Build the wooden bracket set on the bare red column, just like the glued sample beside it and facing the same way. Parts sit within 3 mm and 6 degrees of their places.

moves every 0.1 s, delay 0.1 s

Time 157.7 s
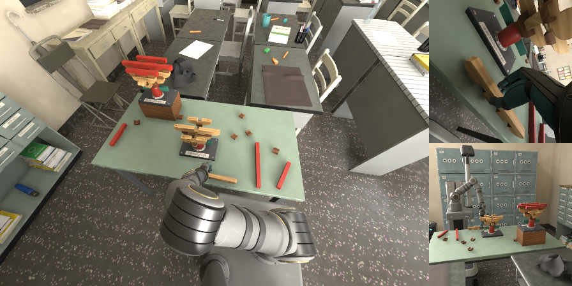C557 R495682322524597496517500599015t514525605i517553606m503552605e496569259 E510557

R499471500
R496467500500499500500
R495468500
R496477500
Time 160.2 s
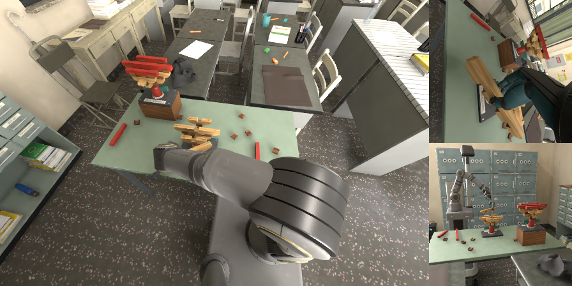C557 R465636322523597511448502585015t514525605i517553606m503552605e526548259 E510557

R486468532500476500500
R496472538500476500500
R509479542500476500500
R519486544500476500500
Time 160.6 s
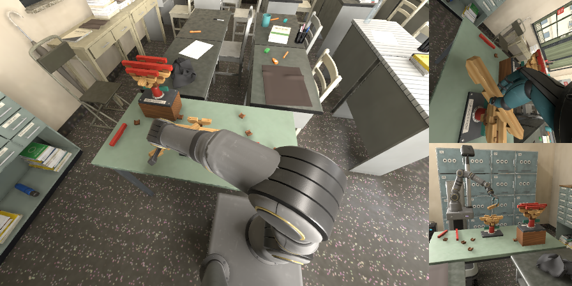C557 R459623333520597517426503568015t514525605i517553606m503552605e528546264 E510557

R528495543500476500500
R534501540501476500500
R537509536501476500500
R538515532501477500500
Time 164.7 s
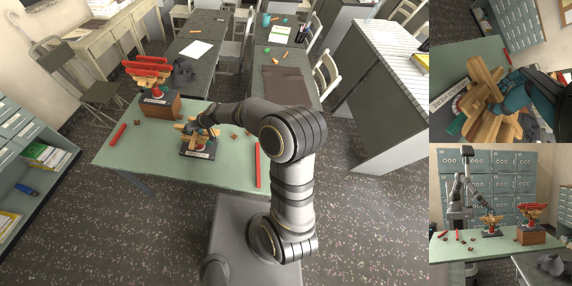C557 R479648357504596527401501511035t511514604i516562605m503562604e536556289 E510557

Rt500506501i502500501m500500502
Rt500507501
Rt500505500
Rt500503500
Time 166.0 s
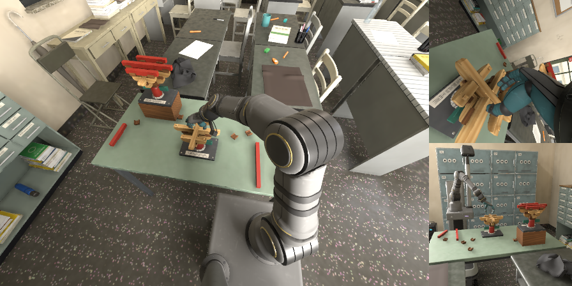C557 R484635359507597525402501522045t512511604i517568605m504569605e538550284 E510557

R552496510497524501500
R553501509497524502500
R553505507497524502500
R554508506497524502500
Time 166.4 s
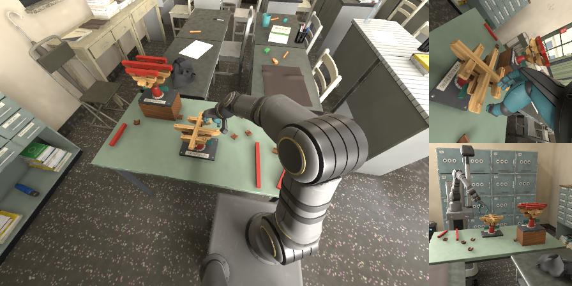C557 R500635362511598519412501548045t512511604i517568605m504569605e540549278 E510557

R553510505498524502500
R553511505498524502500
R553513504498524502500
R553514503498524502500
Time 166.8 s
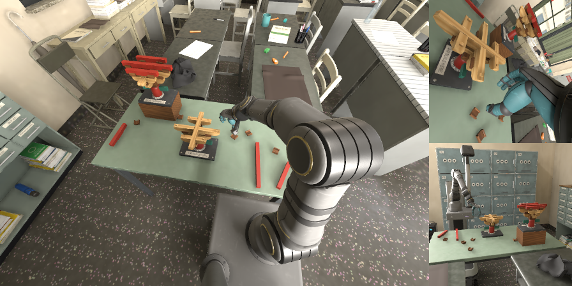C557 R520639364513598512432500573045t512511604i517568605m504569605e543549276 E510557

R553516502498524502500
R552516502498524503500
R552517501498524503500
R552518500499524503500
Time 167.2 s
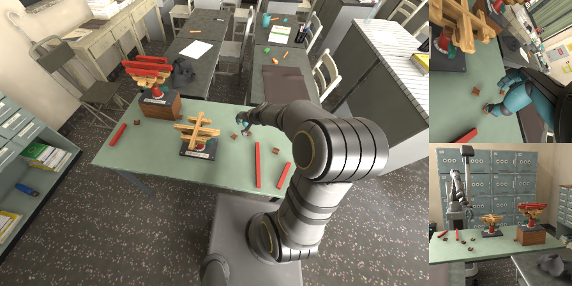C557 R535643364513599507452500588045t512511604i517568605m504569605e545549277 E510557

R551519499499524503500
R550521498499524503500
R549521497500523503500e514506512
R543520496500521502500e517506510
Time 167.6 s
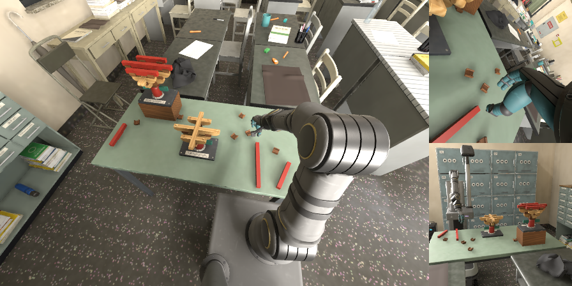C557 R554650364509600501482500598045t512511604i517568605m504569605e549550281 E510557

R537518496500518502500e523506508
R532517496499516502500e536507504
R534518495500517502500e549511500
R539521494500519502500e554515499
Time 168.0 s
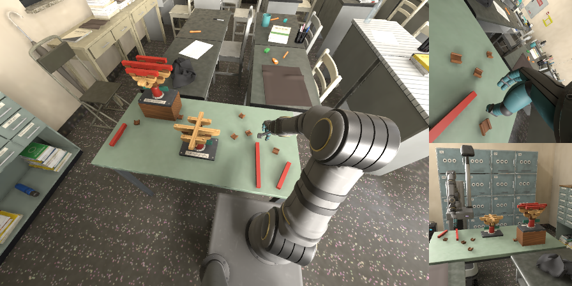C557 R567657363507600499503501600045t512511604i517568605m504569605e556552284 E510557

R543524494502522503500e551519500
R543527493502523503500e545521502
R538531492502523503500
R532534491502522503500
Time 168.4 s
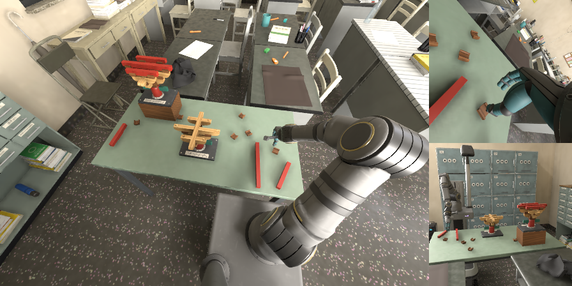C557 R580666360503600498528501596045t512511604i517568605m504569605e573558284 E510557

R523533492502519503500
R514528495502515502500
R506518498501509501500
R502509499
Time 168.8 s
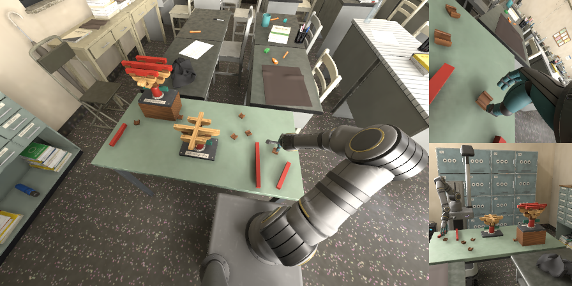C557 R587677358500600500548500588045t512511604i517568605m504569605e584566286 E510557

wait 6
R500500500
hold
hold
R499506500
R499512500500501500500
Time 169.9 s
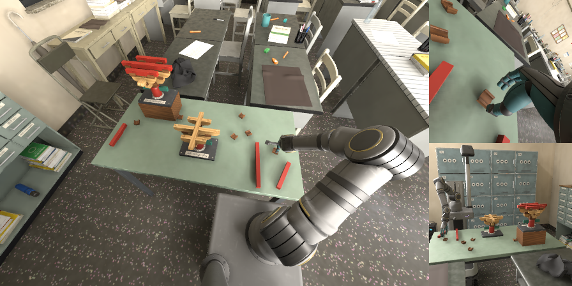C557 R588678358500600500549500587045t512511604i517568605m504569605e585568287 E510557

R499517500
R500519500
R500518500
R500515500
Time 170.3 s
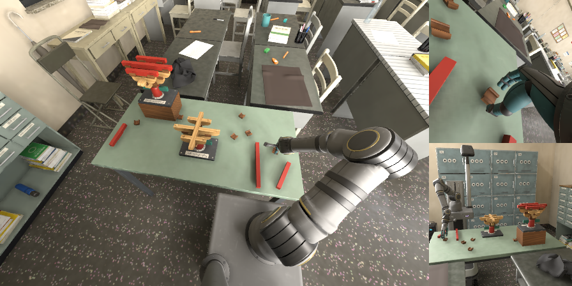C557 R587683358500600500550500587045t512511604i517568605m504569605e587572289 E510557

R500510500
hold
hold
hold
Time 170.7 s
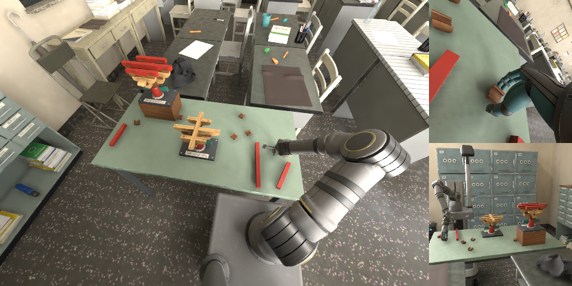C557 R587687358500600500550500587045t512511604i517568605m504569605e589576290 E510557

hold
Rt502510500i500491500m500491500
hold
hold
hold
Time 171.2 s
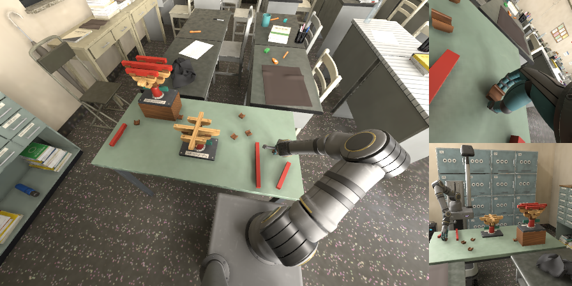C557 R587687358500600500550500587031t514518604i517561605m504561605e589576290 E510557

Rt500504500i501498500m499498500
Rt500505500m499498501
Ri501497500m499497501
Ri500496499
Rm500496499
Ri499495499m501496498
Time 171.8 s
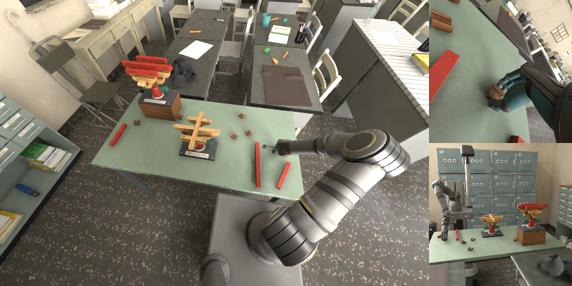C557 R587687358500600500550500587029t514519605i518560605m503560606e589576290 E510557

hold
hold
R500492501e498495496
R498483501e494487494
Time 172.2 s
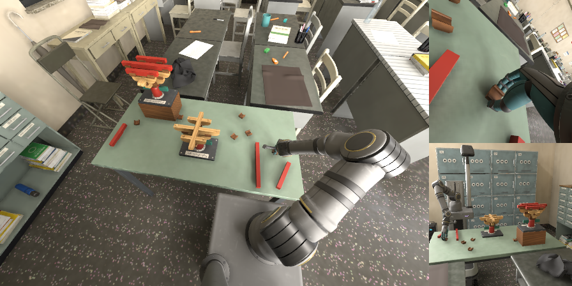C557 R587687358500600500550500587028t514518605i518559605m504559605e589576290 E510557

R490473503500498500500e486479493
R482467504500497500500e479473494
R474467506500496500500e474473495
R471470506500496500500e475476496
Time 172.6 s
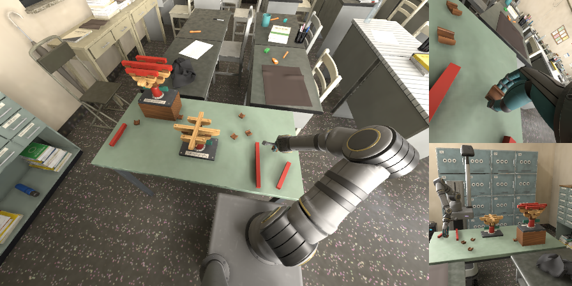C557 R584678359500600500548500588028t514518605i518559605m504559605e585570288 E510557

R478480505e482485498
R489489502
R497496501
hold
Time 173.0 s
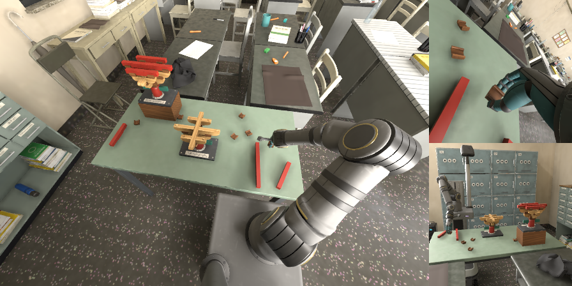C557 R577671360500600500546500589028t514518605i518559605m504559605e579564287 E510557

hold
hold
R487490503499498500500
R473480506499497501500
R457469509499495501500
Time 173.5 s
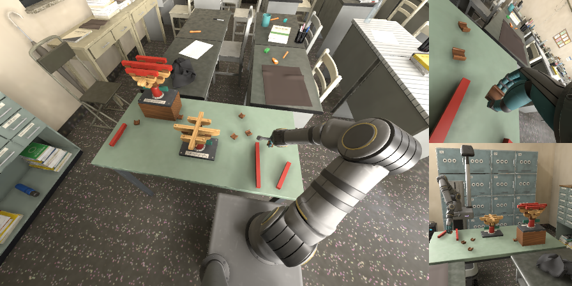C557 R575670360500600500545500589028t514518605i518559605m504559605e578563287 E510557

R449465510500495501500e472482494
R443464511500494501500e475485494
R441465512499494501500
R439466512499494501500
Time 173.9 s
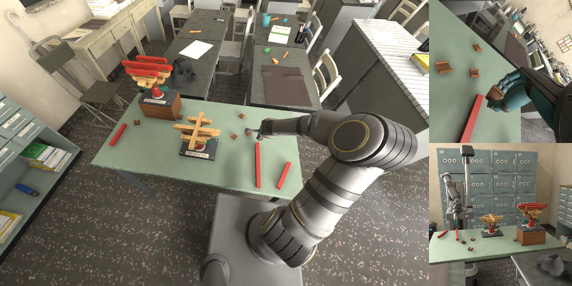C557 R558659364499600500539501592028t514518605i518559605m504559605e569557286 E510557

R438467513499494501500
R437469512499494501500
R437470513499493501500
R436472513499493502500
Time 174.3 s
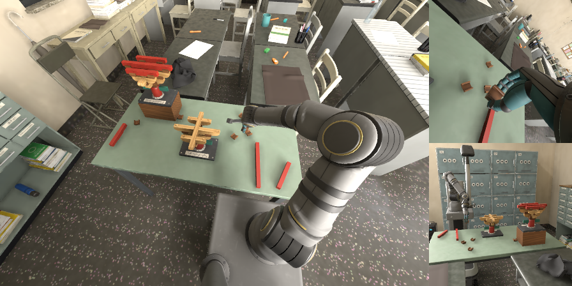C557 R537648368498600498533502594028t514518605i518559605m504559605e562555286 E510557

R436474513499493502500
R435476513500494502500
R435477513500494501500
R434480514500494501500
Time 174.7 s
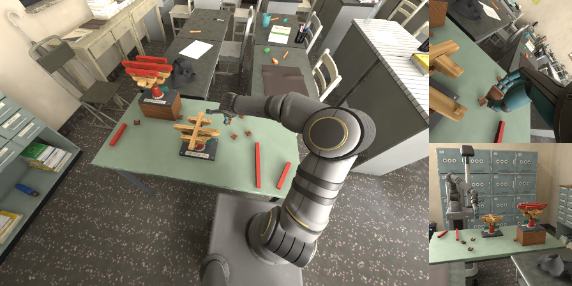C557 R515639372497600497525503597028t514518605i518559605m504559605e558557291 E510557

R433482514500494501500
R432486514500494501500
R433490513500494500500
R435498513500495500500
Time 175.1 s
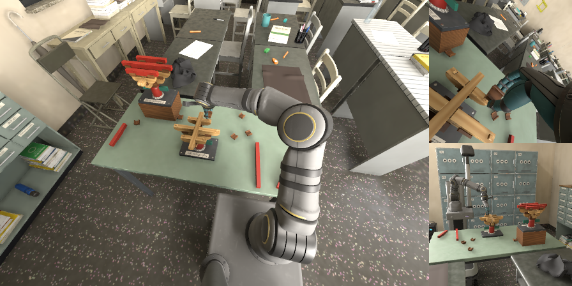C557 R495634376497600497519504598028t514518605i518559605m504559605e550564300 E510557

R441505512
R456513510
R474517507
R489513504
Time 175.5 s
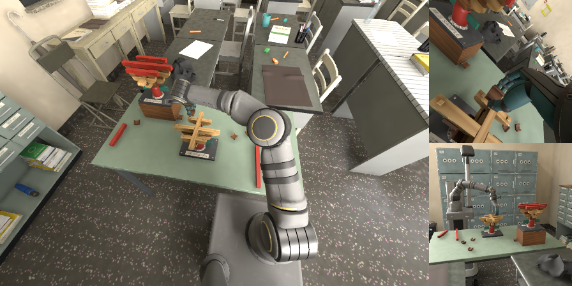C557 R474633381497600496514505599028t514518605i518559605m504559605e537572308 E510557

R497507501
hold
hold
hold
